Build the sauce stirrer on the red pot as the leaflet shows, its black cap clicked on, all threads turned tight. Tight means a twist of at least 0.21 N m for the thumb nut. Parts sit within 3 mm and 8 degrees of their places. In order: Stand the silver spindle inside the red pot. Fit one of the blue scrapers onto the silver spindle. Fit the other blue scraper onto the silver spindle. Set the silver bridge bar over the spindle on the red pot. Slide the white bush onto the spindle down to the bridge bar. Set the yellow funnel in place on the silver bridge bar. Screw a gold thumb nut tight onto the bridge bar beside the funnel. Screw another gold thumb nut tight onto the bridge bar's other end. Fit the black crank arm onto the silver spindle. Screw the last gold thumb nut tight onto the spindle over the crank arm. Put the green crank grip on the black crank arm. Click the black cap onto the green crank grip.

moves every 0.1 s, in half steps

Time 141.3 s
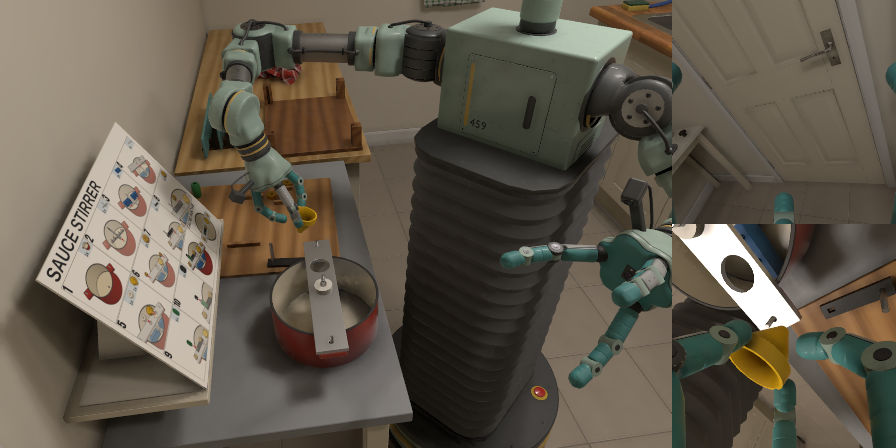C538 R475650447535594495453522586041t500466646i516509642m472517646e455588523 L558598337412507453453493588142t500582647i571459647m429459647e659644371

R544508409508454493500
R544510409505456492500
R537516423505460492500
R523526452503468492500
R511526479502478494500
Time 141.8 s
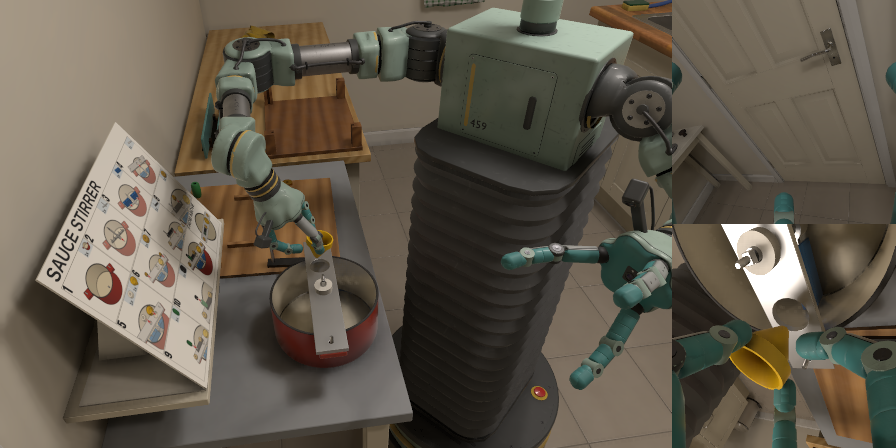C538 R482653432539591511432521570041t500466646i516509642m472517646e456588495 L559598337412507453453493588142t500582647i571459647m429459647e659644371

hold
hold
hold
hold
hold
hold
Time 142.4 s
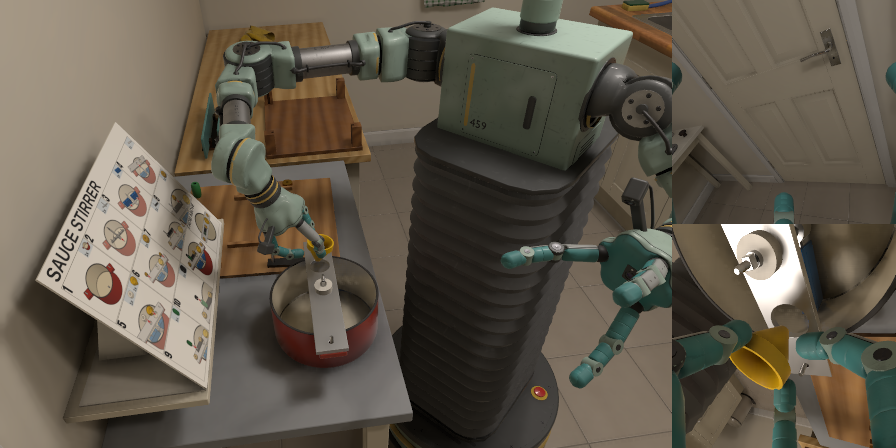C538 R482655431540591512429522567041t500466646i516509642m472517646e456589493 L559598337412507453453493588142t500582647i571459647m429459647e659644371

hold
R500500504
R500500504500498500500
hold
hold
hold
